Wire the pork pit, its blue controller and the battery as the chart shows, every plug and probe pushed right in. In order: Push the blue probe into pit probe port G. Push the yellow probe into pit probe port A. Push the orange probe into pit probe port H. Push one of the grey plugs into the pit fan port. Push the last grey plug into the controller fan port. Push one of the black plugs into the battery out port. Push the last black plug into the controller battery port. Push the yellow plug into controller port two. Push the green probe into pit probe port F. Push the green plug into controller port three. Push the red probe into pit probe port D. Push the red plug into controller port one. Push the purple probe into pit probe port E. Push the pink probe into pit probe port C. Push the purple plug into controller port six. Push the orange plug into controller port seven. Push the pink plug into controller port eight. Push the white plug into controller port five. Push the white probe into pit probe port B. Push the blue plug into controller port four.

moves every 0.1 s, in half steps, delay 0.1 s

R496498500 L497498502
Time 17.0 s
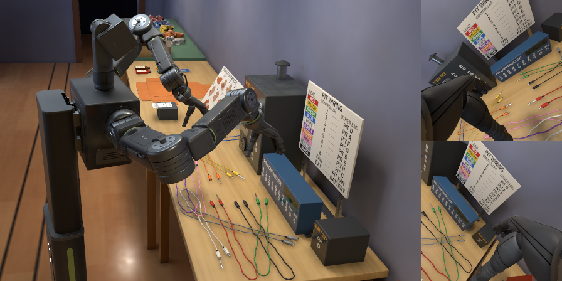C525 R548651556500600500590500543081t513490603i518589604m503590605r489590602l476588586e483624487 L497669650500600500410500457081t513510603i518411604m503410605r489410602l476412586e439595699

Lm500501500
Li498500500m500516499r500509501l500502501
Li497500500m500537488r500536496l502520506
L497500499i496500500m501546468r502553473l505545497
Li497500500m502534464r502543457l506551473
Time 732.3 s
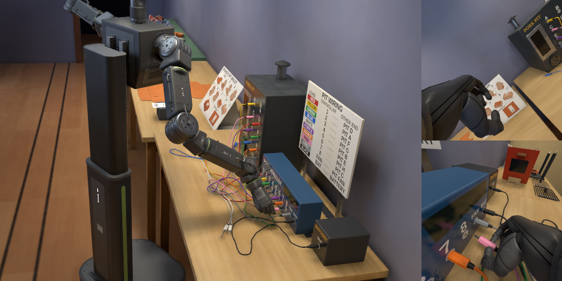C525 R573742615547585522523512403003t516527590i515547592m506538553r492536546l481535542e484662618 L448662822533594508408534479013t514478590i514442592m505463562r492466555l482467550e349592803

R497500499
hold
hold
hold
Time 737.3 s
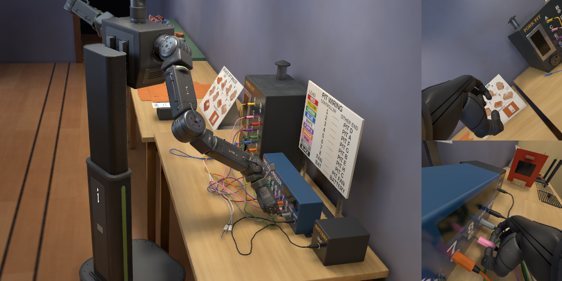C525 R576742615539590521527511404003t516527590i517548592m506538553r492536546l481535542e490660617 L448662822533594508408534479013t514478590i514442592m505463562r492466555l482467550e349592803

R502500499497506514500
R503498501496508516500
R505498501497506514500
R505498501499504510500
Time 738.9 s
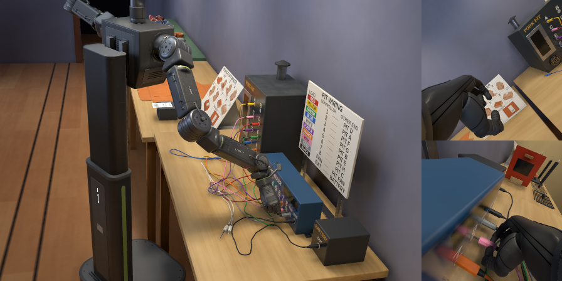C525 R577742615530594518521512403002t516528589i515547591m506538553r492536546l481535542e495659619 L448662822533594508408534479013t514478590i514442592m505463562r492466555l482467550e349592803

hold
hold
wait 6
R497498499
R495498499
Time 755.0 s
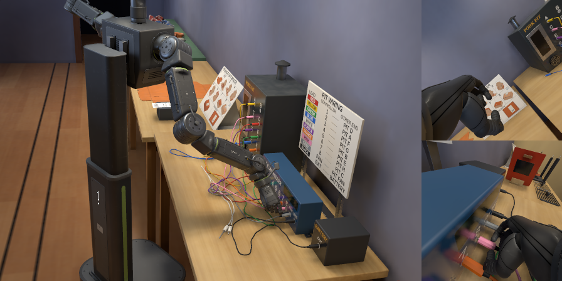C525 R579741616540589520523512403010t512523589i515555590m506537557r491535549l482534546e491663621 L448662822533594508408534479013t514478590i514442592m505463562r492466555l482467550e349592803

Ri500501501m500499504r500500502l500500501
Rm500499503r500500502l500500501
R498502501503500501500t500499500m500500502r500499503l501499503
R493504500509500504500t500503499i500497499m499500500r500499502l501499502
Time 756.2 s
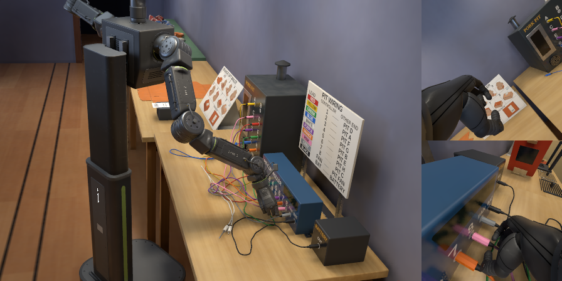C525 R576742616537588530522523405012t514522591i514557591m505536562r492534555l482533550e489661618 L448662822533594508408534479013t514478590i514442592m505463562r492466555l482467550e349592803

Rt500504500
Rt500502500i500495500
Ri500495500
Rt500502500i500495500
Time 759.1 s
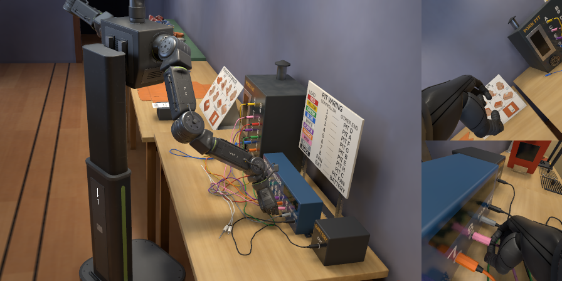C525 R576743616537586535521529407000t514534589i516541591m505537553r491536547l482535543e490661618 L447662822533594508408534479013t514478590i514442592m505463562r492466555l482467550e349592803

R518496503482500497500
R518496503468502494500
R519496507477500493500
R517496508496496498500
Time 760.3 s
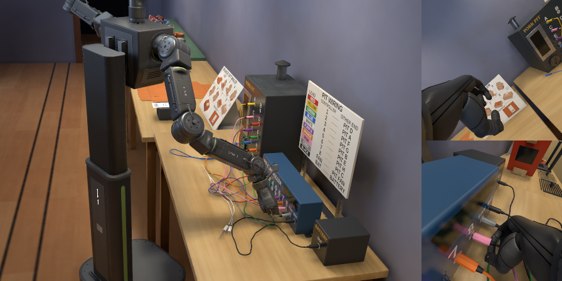C525 R576743616537588530522523405000t514534589i516542591m505537553r491536547l482535543e490662620 L447662822533594508408534479013t514478590i514442592m505463562r492466555l482467550e349592803

R520496509519498505500
R520496506508498502500
R520496506491498496500
R519494507475498494500
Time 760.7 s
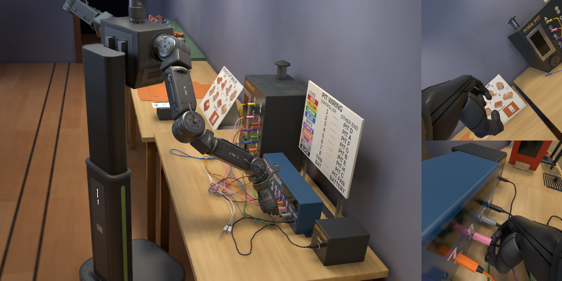C525 R576743616536587534522527406000t514534589i516542591m505537553r491536547l482535543e491661619 L447662822533594508408534479013t514478590i514442592m505463562r492466555l482467550e349592803

R520494509470498493500
R520494509486500497500
R520496509508500502500
R520496506525498506500
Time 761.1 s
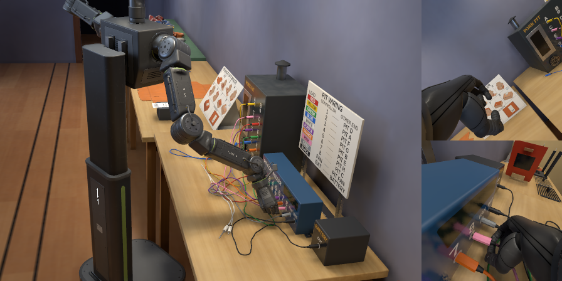C525 R576743616538589526522518404000t514535590i516542591m505538553r491536547l482535543e490663621 L447662822533594508408534479013t514478590i514442592m505463562r492466555l482467550e349592803

R520496506529498506500
R520496506513498502500
R520494506493498497500
R520494509486498497500
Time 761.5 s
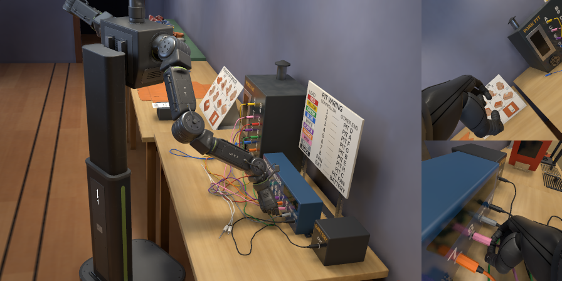C525 R576743616537587534521527406000t514534590i516542591m505537553r491536547l482535543e490662619 L447662822533594508408534479013t514478590i514442592m505463562r492466555l482467550e349592803

hold
hold
hold
hold
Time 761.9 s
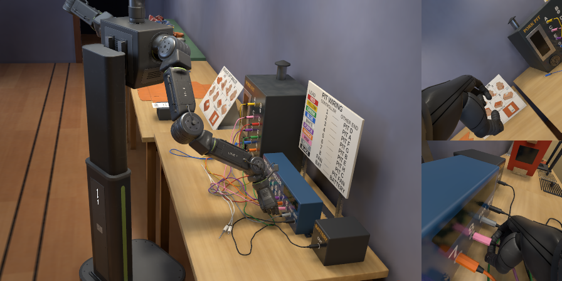C525 R576743616538588530522523405000t514535590i516542591m505537553r491536547l482535543e490663620 L447662821533594508408534479013t514478590i514442592m505463562r492466555l482467550e349592803

R520496506497498499500
R521496508489498497500
R521496508481498495500
R520494509492498498500i504485488
R521494508508498502500
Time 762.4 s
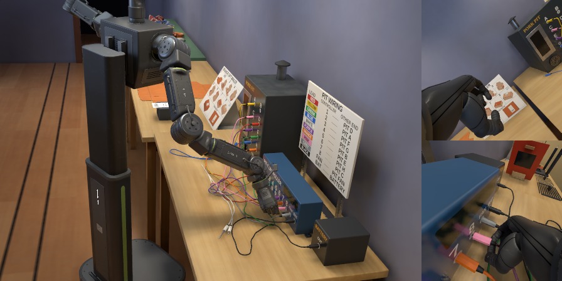C525 R576743616539589524522516404000t514535590i516542591m505537553r491536547l482535543e489664622 L447662822533594508408534479013t514478590i514442592m505463562r492466555l482467550e349592803

R521496508525498506500
R521496508529498506500
R521494508514498503500
R520494506492498498500
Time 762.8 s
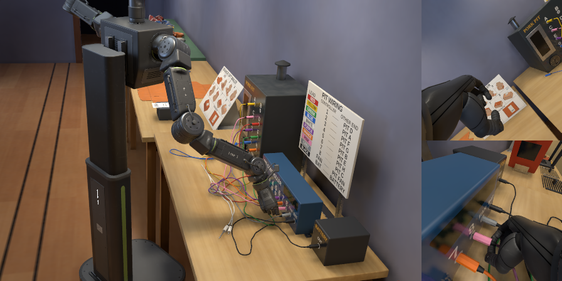C525 R577743616536586535522529407000t514535590i516542591m505537552r491536547l482535543e491662620 L447662821533594508408534479013t514478590i514442592m505463562r492466555l482467550e349592803

R520492506475498494500
R516492507470500493500i504484487
R516492507486500497500t505515490
R516492507504500500500
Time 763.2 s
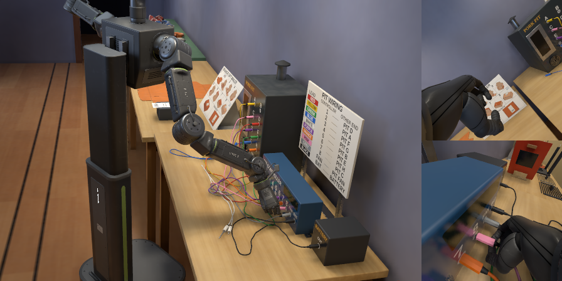C525 R578743616538589524522517404000t512535590i516541592m505538552r491536547l482535543e490664622 L448662822533594508408534479013t514478590i514442592m505463562r492466555l482467550e349592803

hold
R515492505508498502500
hold
hold
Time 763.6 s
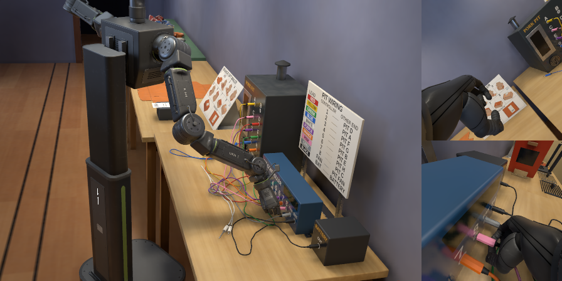C525 R578743616538588529522522405000t512535590i516541592m505538551r491536547l482535543e491664622 L447662822533594508408534479013t514478590i514442592m505463562r492466555l482467550e349592803

hold
R512492504500500500500
R513492506505500501500
R513494506514500503500
R513494506
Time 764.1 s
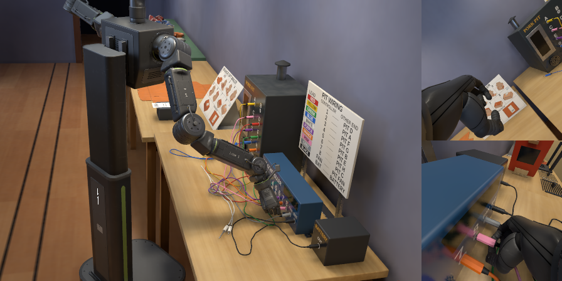C525 R578743617537587531522525406000t512535590i516541592m505538551r491536547l482535543e491663621 L447662822533594508408534479013t514478590i514442592m505463562r492466555l482467550e349592803

R513494506498498501500
R512494504482498497500
R514496503471498494500
hold
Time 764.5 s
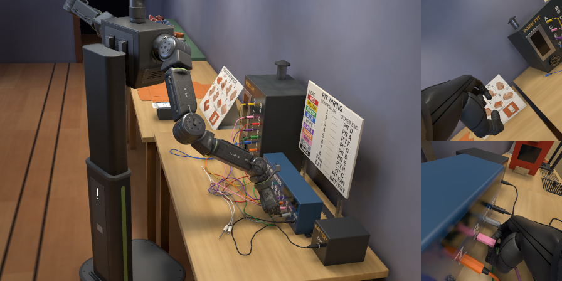C525 R578743616538589527522520405000t512535590i516541592m505538551r491536547l482535543e491664622 L447662822533594508408534479013t514478590i514442592m505463562r492466555l482467550e349592803

R514496508497500499500
R512496509516500504500
R511496507527500507500
R513496506
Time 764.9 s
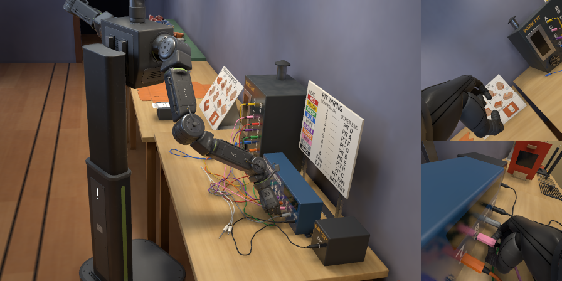C525 R578744617537588530522523405000t512535590i516541592m505538551r491536547l482535543e491664622 L447662822533594508408534479013t514478590i514442592m505463562r492466555l482467550e349592803

R515494505501500502500
R514496503482500497500
R514496503470498493500t505516489
R514494503471498494500
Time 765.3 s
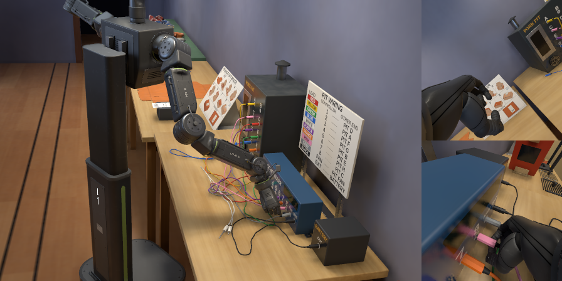C525 R578744616538589526522519404000t512535590i516541592m505538551r491536547l482535543e491665623 L447662822533594508408534479013t514478590i514442592m505463562r492466555l482467550e349592803

R513494506481498495500
R513496506
hold
hold
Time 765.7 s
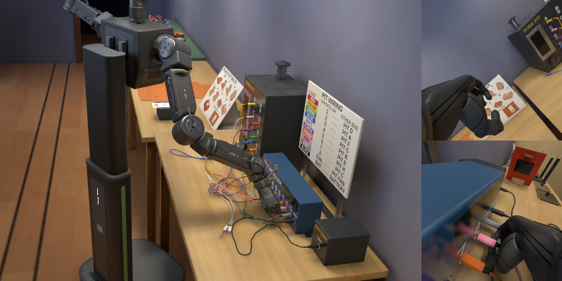C525 R578743616539590519523511403000t512535590i516541592m505538551r491536547l482535543e490666624 L447662822533594508408534479013t514478590i514442592m505463562r492466555l482467550e349592803

hold
R507498503t505514491i504487488m500500502l500500501
R508496505t503505496i501497495m500498506r500500501l501498502
R509496504t503494500i499509499m500498509r501498506l501499504
R509494504t502489501i498513500m500499508r501498507l500499504
R507492503500502496500t503489501i499513500m500499508r500499507l500499503
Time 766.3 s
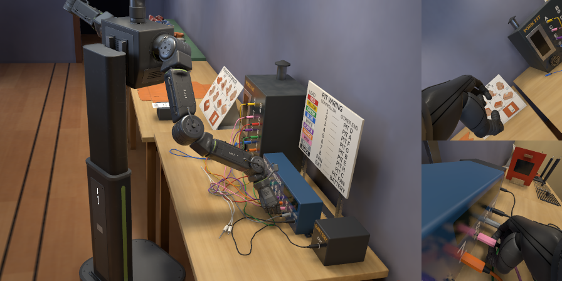C525 R578743616540590519523511403000t512531591i515547592m505537554r492534551l482534546e490666624 L447662822533594508408534479013t514478590i514442592m505463562r492466555l482467550e349592803

R498494501502502492500t504492500i499508500m500500504l500500501
R491492501502504487500t505492501i499506500m500500505l500500501
R488492500502502487500t505492501i499505500l500500501
R491494501501502490500t505492501m500500502
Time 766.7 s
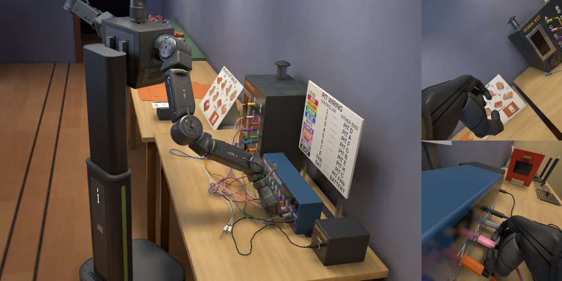C525 R578742616544588520523510403008t514526590i514557591m505536562r492534556l482534548e487667624 L448662822533594508408534479013t514478590i514442592m505463562r492466555l482467550e349592803

Ri500498500l500500501
Rt501496500i500496500
Rt498499500i500498500l501499502
Rt498504500i501495500
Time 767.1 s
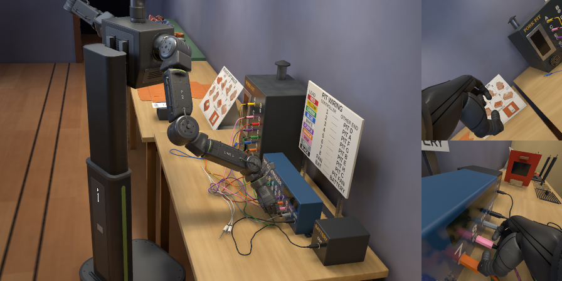C525 R577741616547586520523510403014t517520590i514556591m505536563r491534556l482533549e485667624 L448662822533594508408534479013t514478590i514442592m505463562r492466555l482467550e349592803

R499500498t498504500
Rt499504500i501495500
Rt499504500i500495500
Ri500495500
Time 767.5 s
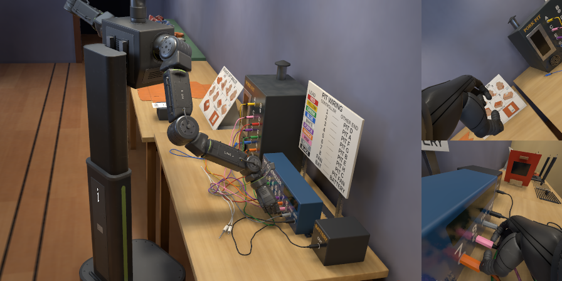C525 R577741616547586520522510403008t515523590i515552592m505536563r491534556l482532550e485667624 L448662822533594508408534479013t514478590i514442592m505463562r492466555l482467550e349592803

Rt500503500i500501500
Rt500503500
Rt500503500
Rt500503500
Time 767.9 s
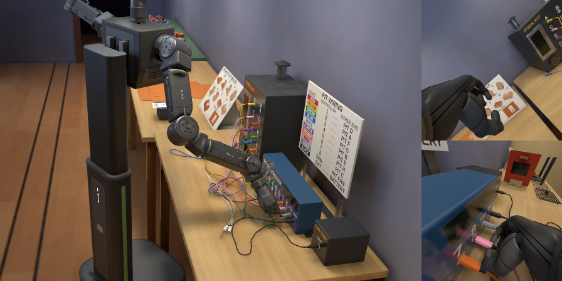C525 R577741616547586520522510403004t515527590i515552592m505536563r491534556l482532550e485667624 L448662822533594508408534479013t514478590i514442592m505463562r492466555l482467550e349592803

Rt500504500
Rt500499500i500499500
Rt500502498i500495498m500500499r500500499l500500499
Rt500506496i501492496m500500497r500500497l500500498
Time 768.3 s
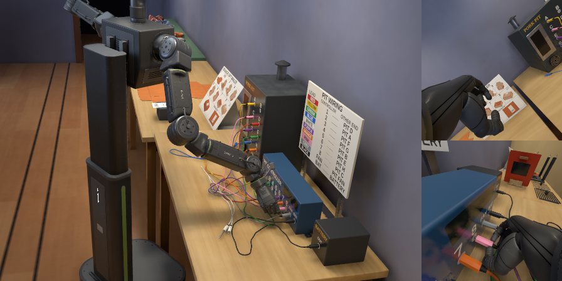C525 R577741616547586519522510403003t515528591i515552592m505536563r491534556l482532550e485667624 L448662822533594508408534479013t514478590i514442592m505463562r492466555l482467550e349592803

Rt501509495i502491495l501500498
Rt501508496m500500497l501500498
Rt501508497m500500497r500500498l501500498
Rr500500498
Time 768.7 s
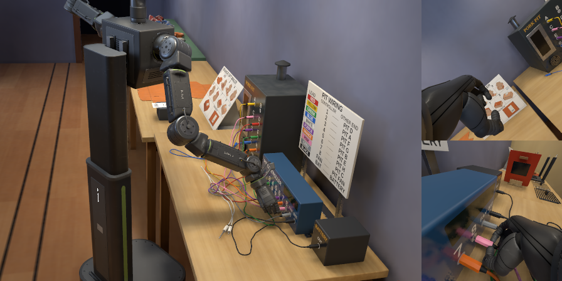C525 R577741616547586519522510403001t515530589i516550591m505536559r492534553l483532548e485667624 L448662822533594508408534479013t514478590i514442592m505463562r492466555l482467550e349592803

Ri501492496m500500497r500500498l500500498
Rr500500498l500500498
hold
Rt501508496m500500498r500500498l500501498
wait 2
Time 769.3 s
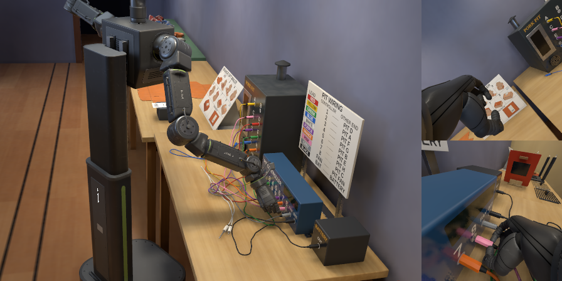C525 R577741616547586519522510403001t515530590i516550591m505537555r492534549l482533544e485667624 L448662822533594508408534479013t514478590i514442592m505463562r492466555l482467550e349592803

R503500501510500501500t502512493i502488493m500501499r500501499l500501499
R507500500524500504500t502515492i502486492m500501499r500501499
R513500502537500508500i503485491m500501499r500501499
R517498501544500511500r500501499l500501499
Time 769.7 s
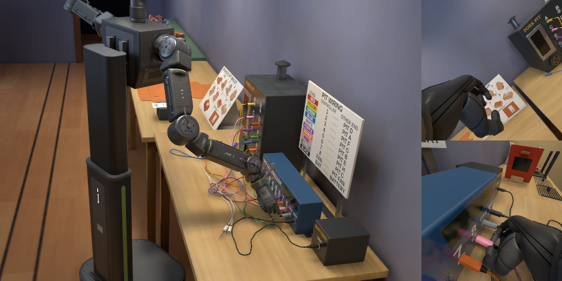C525 R578742616545585528522520404001t514530590i516550591m505538553r492534548l482534543e486665622 L448662822533594508408534479013t514478590i514442592m505463562r492466555l482467550e349592803

R517496501548500510500
R514496501548498510500
R515496502
R516498504504500500500t503515492r499501499
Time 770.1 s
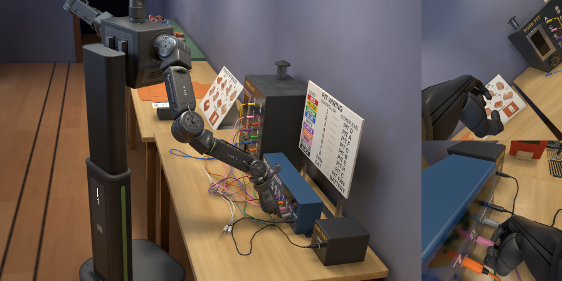C525 R578741617541578548520544412001t513531589i515550591m505538553r492535548l482535542e491659618 L447662822533594508408534479013t514478590i514442592m505463562r492466555l482467550e349592803

R516500504476500496500
R516500504460502492500
R516500504453502491500
R518500506452502490500
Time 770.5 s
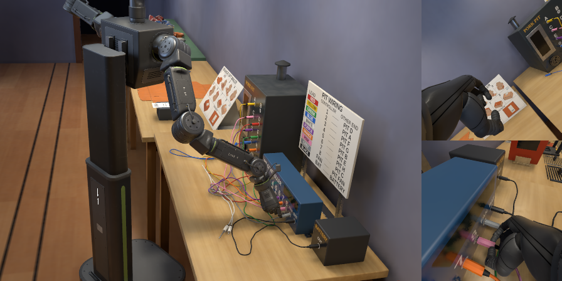C525 R579741616543583534520529406001t511531589i515550591m505538553r491536547l482535542e489663621 L447662822533594508408534479013t514478590i514442592m505463562r492466555l482467550e349592803

R518500506459502490500
R516500507474500492500
hold
hold
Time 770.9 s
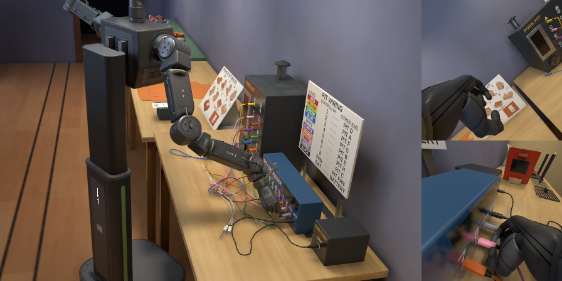C525 R579741616547586519520511403000t510531589i515550591m505538553r491536547l482535542e488667625 L447662822533594508408534479013t514478590i514442592m505463562r492466555l482467550e349592803

hold
hold
hold
hold
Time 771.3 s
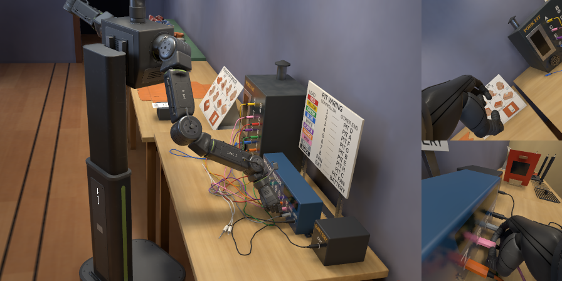C525 R580741616547586519520510403000t510531589i515550591m505538553r491536547l482535542e488667625 L447662822533594508408534479013t514478590i514442592m505463562r492466555l482467550e349592803

R508500502503500501500
R510500501514500503500
R510500501529500506500
R510500501541500510500
R511502498547498511500
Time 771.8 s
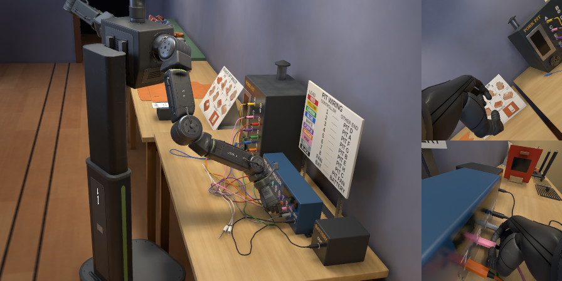C525 R580741616546585526519519404000t510531589i515550591m505538553r491536547l482535542e489665623 L447662822533594508408534479013t514478590i514442592m505463562r492466555l482467550e349592803

R511502498548498510500
R511502498546498510500
R512502500535500507500
hold
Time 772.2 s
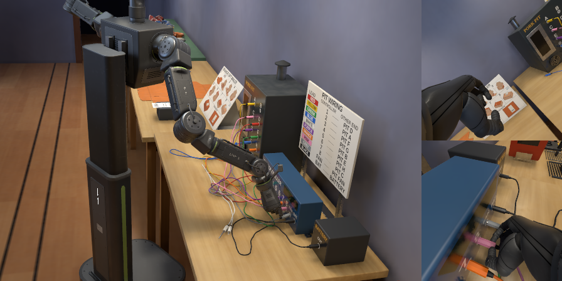C525 R580741617541578547517544412001t511531589i515550591m505538553r491536547l482535542e493660619 L447662822533594507408534479013t514478590i514442592m505463562r492466555l482467550e349592803

hold
Rt506515491
hold
hold
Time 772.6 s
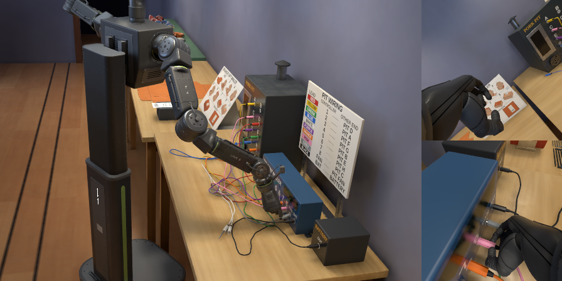C525 R580741617540576550516548414001t511531589i515550592m505538553r491536547l482535542e493660619 L447662822533594508408534479013t514478590i514442592m505463562r492466555l482467550e349592803

R511504503492498498500t506513493i503486492
R509504504481498495500t506512494i503488493
R509504504470498493500t506511494i502489493
R509502504466498490500t505510495i502490494
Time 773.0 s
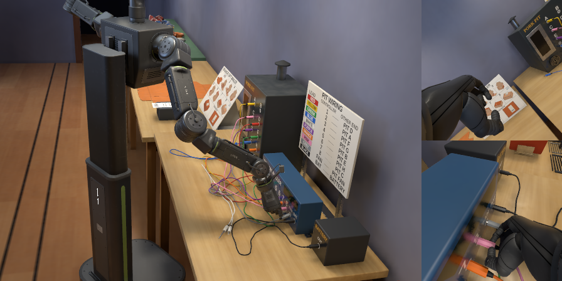C525 R580741617541580543518540410001t512530589i515550592m505538553r491536547l482535542e492661619 L447662822533594508408534479013t514478590i514442592m505463562r492466555l482467550e349592803

R508502505464498491500
R508500505464500491500t505510496i502491495
R508500505475500494500
Rt504509496
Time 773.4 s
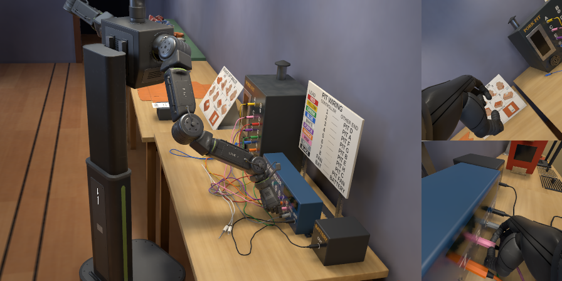C525 R580741616545585528519521404001t513530589i515550591m505538553r491536547l482535542e489665623 L447662822533594508408534479013t514478590i514442592m505463562r492466555l482467550e349592803

hold
hold
R508502502499500498500
hold
hold
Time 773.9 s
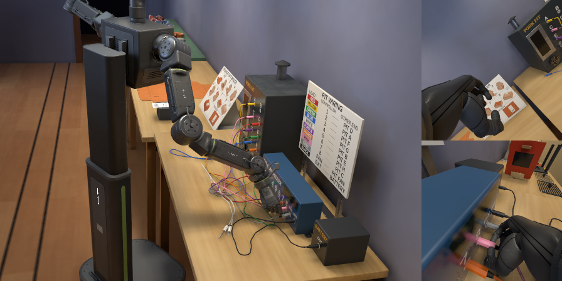C525 R580741616546585526519519404001t513530589i515550591m505538553r491536547l482535542e489666624 L447662822533594508408534479013t514478590i514442592m505463562r492466555l482467550e349592803

hold
R503502501
hold
hold
hold
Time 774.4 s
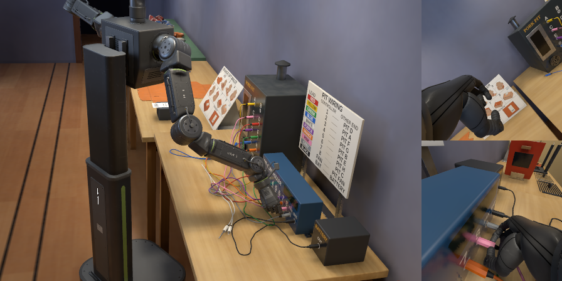C525 R580741616546585526519519404001t513530589i516549591m505538553r491536547l482535542e488666624 L447662822533594508408534479013t514478590i514442592m505463562r492466555l482467550e349592803

R502500499
hold
hold
hold
R500500500
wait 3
R502500499t501509497
R505500501
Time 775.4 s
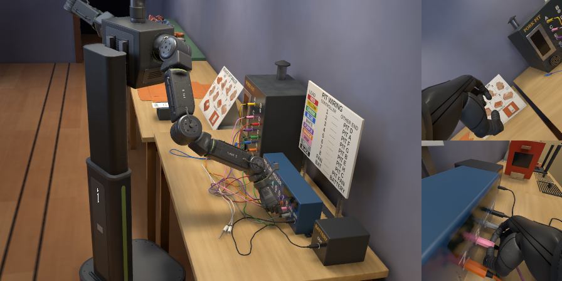C525 R580741616546585526519519404002t514529590i516549591m505538553r491536547l482535542e488666623 L448662822533594508408534479013t514478590i514442592m505463562r492466555l482467550e349592803

R510500501t501507497i501493496
R511500503t501503499i500497499
Rt501500500i500501500
Rt501499500
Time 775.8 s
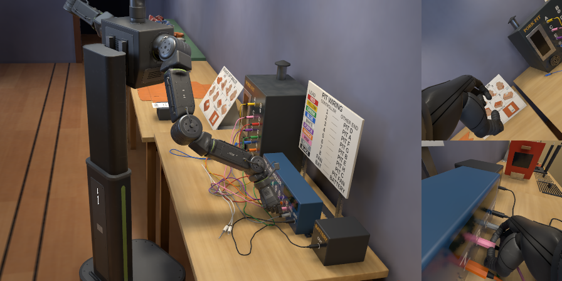C525 R580741616546585526519519404002t513529590i515550592m505538553r491536547l482535542e489666624 L447662822533594508408534479013t514478590i514442592m505463562r492466555l482467550e349592803

Rt501500500
R500496500t501499500
R497488499t501497500i500503500
R496480498t500496500i500503500
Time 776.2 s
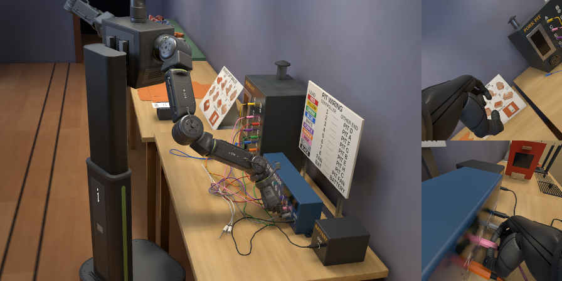C525 R581741617546585526519519404005t514527590i515552592m505538553r491536547l482535542e489666624 L448662822533594508408534479013t514478590i514442592m505463562r492466555l482467550e349592803

R496472493t500498500
R493474481501498502500m500499504r500499504l500499503
R490482468502496503500t501499501i499500500m500499509r501498509l501498508
R488488458502496503500t501500501
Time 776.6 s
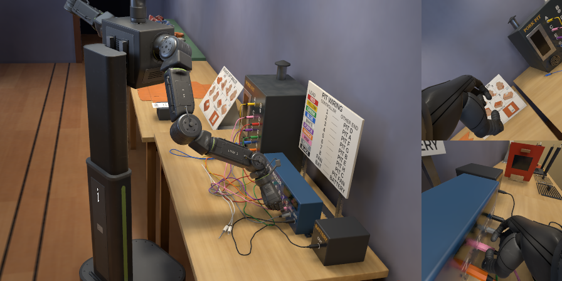C525 R580737614545585526520519404008t514525590i515554591m505537557r491534551l482534546e487664621 L448662822533594508408534479013t514478590i514442592m505463562r492466555l482467550e349592803

R487494452501496506500
R487496456500496504500
R490496464500496504500
R493498476
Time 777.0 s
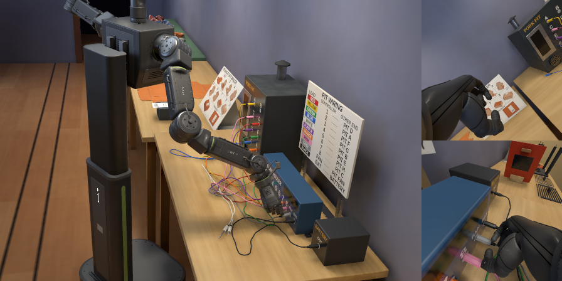C525 R578736607542586528522520405008t515525591i515554592m505537562r492534556l482533550e487660617 L448662822533594508408534479013t514478590i514442592m505463562r492466555l482467550e349592803

hold
hold
hold
hold
R500508500
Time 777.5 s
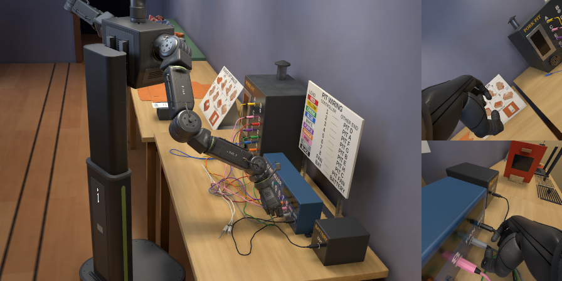C525 R578736606541587528522521405008t515525591i515554592m505537562r492534556l482533550e487659616 L448662822533594508408534479013t514478590i514442592m505463562r492466555l482467550e349592803

R503516501
R503524501e513506511
R504526502
R503524501
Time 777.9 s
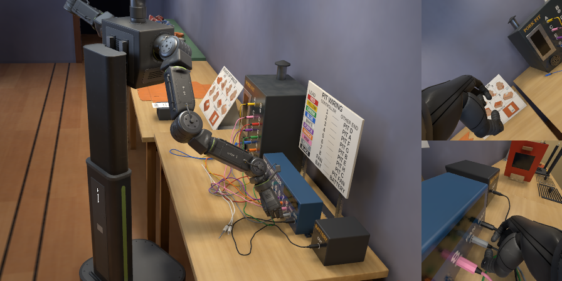C525 R578739606541587528522521405008t515525591i515554592m505537562r492534556l482533550e489660618 L448662822533594508408534479013t514478590i514442592m505463562r492466555l482467550e349592803

R504520500
hold
hold
Ri500499500
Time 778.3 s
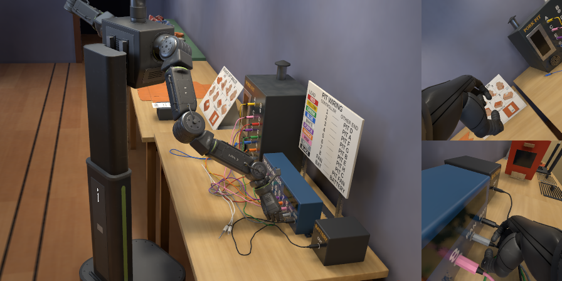C525 R579742606541587528522520405008t515525591i515554592m505537562r492534556l482533550e490661619 L448662822533594508408534479013t514478590i514442592m505463562r492466555l482467550e349592803

Rt500502500i500497500
Rt500504500i501495500
R500500500i501495500
Ri501495500
Rt500502500i499500500
